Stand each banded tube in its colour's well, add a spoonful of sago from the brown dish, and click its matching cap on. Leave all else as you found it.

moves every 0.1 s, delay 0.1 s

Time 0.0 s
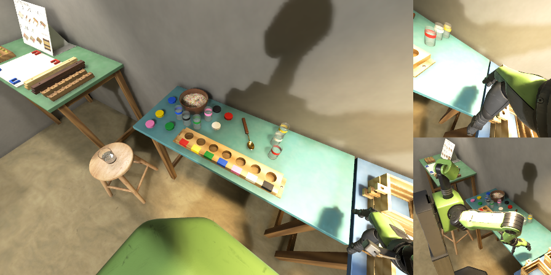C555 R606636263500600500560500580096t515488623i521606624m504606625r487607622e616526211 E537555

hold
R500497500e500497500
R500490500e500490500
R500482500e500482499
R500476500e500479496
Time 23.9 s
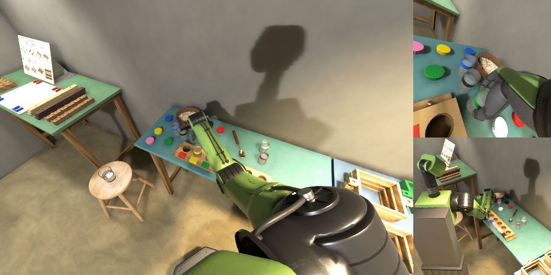C549 R479665398500600500477500597044t515516624i523575626m506575626r490540566e519620310 E470549

Rt500504500i500495500m500495500
Rt500504500i500495500m500494500
Rt500499500i500495500m500499500
Rt500502499i500499499m500498499
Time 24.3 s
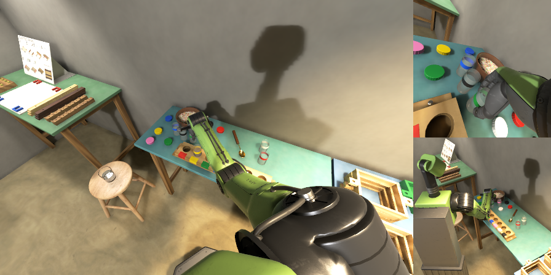C549 R479665398500600500477500597035t515519625i523569626m506569626r490540566e519620310 E470549

Rt500510498i500497499m500496498r500500499
Rt501518497i499495499m500493498r500500497
R500498500t501515498
R500489500t501514498i499493499m500492498r500500497
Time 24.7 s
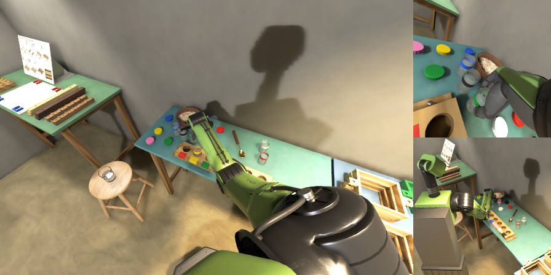C549 R479665398500600500477500597033t515521624i524569626m506569626r490540564e519620310 E470549

R500478500i499492498r500500497
R501464499500501500500m500492497
R502455496500502500500t501514497i499493498r500500497
R507451488500503500500t501516497r500501497
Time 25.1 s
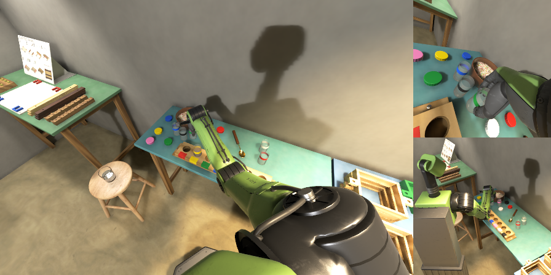C549 R479654398500600500478500597033t515520625i523568625m506568626r490540561e519620311 E470549

R513455479500504500500t501518496i499493498m499492497
R521466468499506500500t502520496i499492498m499491497r500501498
R527478458499507500500r500501498
R530491452499507500500i499491498
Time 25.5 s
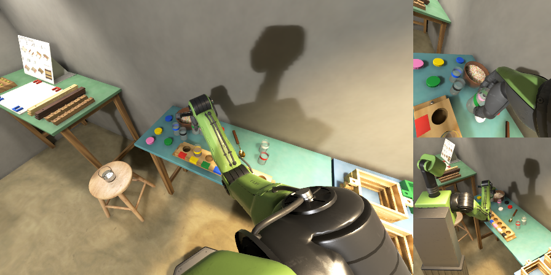C549 R486637388500600501485499599032t515521625i523568625m506568625r490541558e524622309 E470549

R530500451499507500500r500501499
R528508456499507500500
R524514463499505500500
R515522475
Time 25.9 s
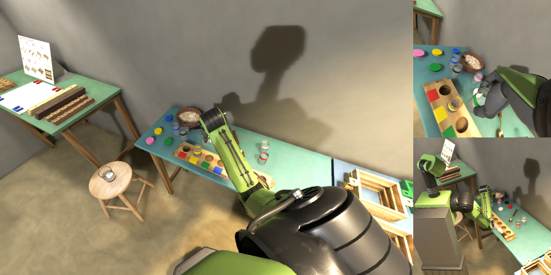C549 R498637369499600501495499600032t516521625i524568625m506568625r490542556e537629298 E470549

R508528487
R502528496499498499500
R500523499
R499514500500498500500t500519495r500501499
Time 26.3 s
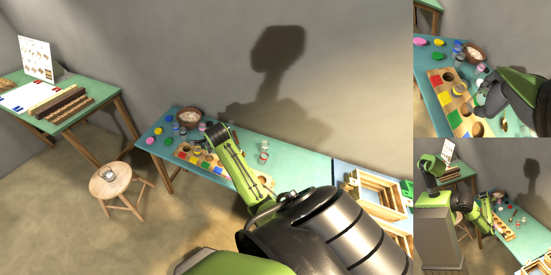C549 R501648364500600500494500600032t516521625i524568625m506568625r490542556e544633289 E470549

R500506500
R500501500500500500500
hold
hold
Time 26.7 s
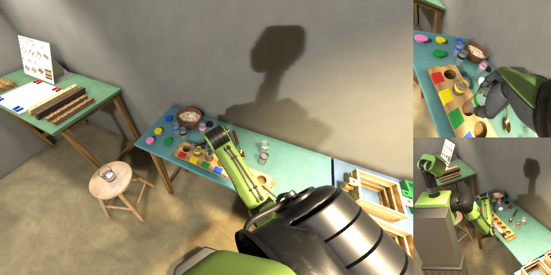C549 R501650364500600500493500600032t515521624i524568625m506568626r490543555e545633287 E470549

R500505500500499500500
R500511499500498500500
R500515498500498500500
R500516499500498500500
R500516499500498500500
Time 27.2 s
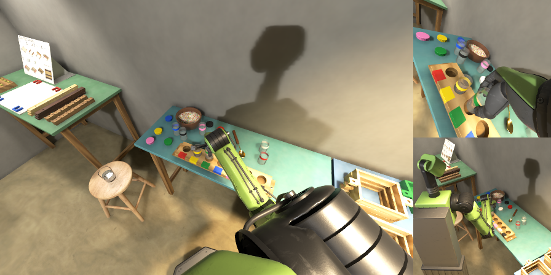C549 R501654364500600500491500600032t515521624i524568625m506568626r490543555e545634285 E470549

R500515500500498500500
R500514500500498500500
R500513500
R500508499
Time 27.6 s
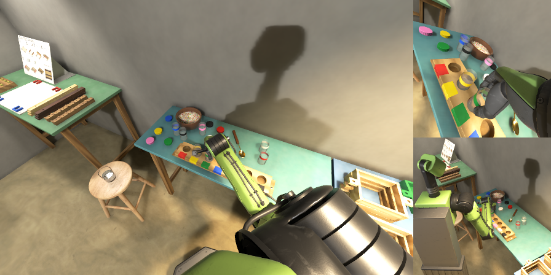C549 R501661364501600500489500599032t515521624i524568625m506568626r490543555e546635282 E470549

R499503500
hold
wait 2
R500500500t501510499i499495499m500495499
R500499500t501500500i500500501m500499500
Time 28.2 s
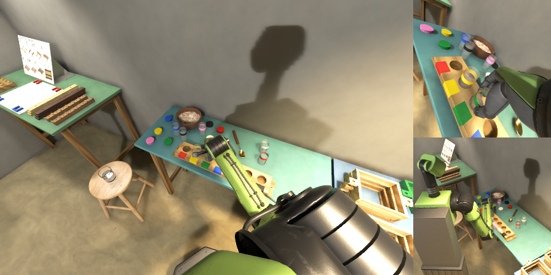C549 R501663364500600500488500599032t514521624i524568625m506568626r490543555e546635282 E470549

Rt500499500i500502500m500501500
R500497500t500498500i500503500m500503500
R500489500t500497499i500504499m500504499
R500480500500502500500t500493500i500509500m500510500r500499503
